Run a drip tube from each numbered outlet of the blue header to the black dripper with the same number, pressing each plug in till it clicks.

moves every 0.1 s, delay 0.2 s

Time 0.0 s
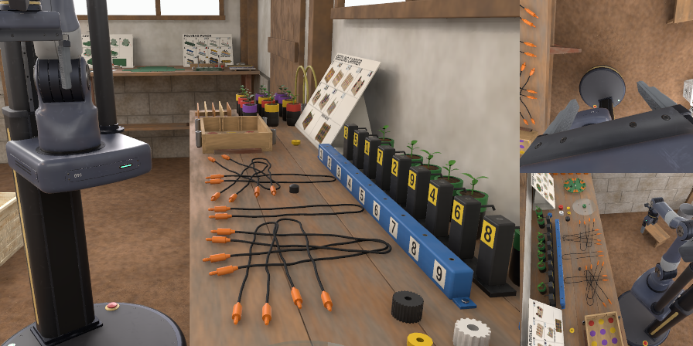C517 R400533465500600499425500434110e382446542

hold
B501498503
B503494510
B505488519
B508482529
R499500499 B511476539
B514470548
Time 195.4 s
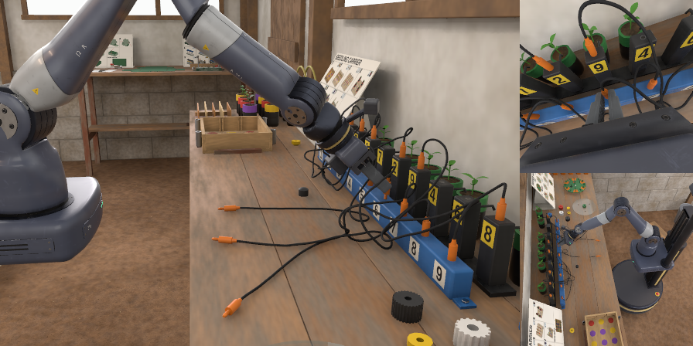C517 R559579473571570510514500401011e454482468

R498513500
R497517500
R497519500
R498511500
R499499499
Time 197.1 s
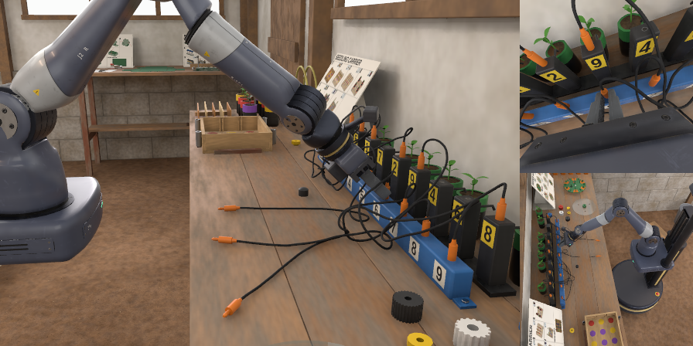C517 R559582473570570510514500401011e456483468

R499499500
R499498500
hold
hold
hold
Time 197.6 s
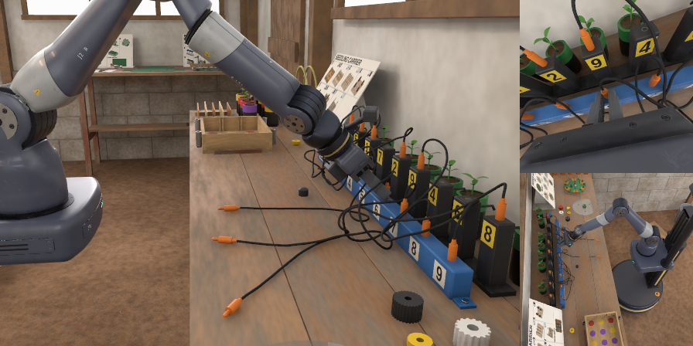C517 R559582473570571510514500401011e456483468

hold
hold
hold
R499498500500500500510
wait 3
R499499500
R499496500
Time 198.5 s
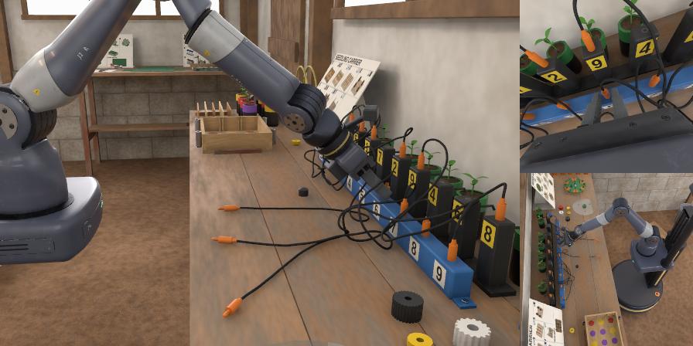C517 R559582473570571510514500401021e455483468

R500494500
R500494500499499500500
R499495500
R499496500500500500500
R499497500
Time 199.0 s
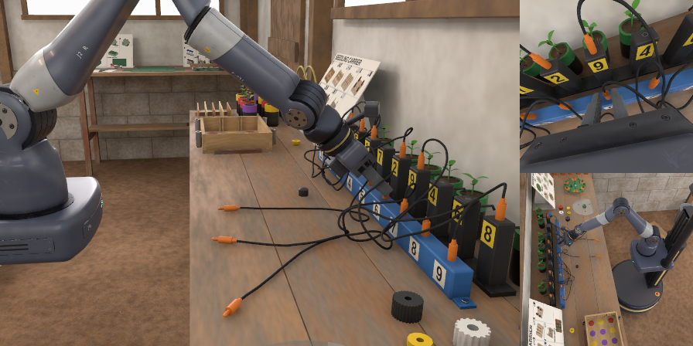C517 R559580473570571510514500401021e455483468

hold
hold
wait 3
R499501499
R499502499
R499503499
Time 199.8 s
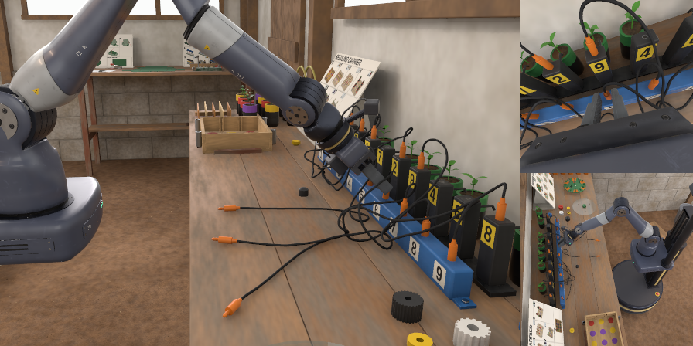C517 R559579473570571510514500401021e454482469

R499502500
R499501500
hold
hold
R499499500500500500479
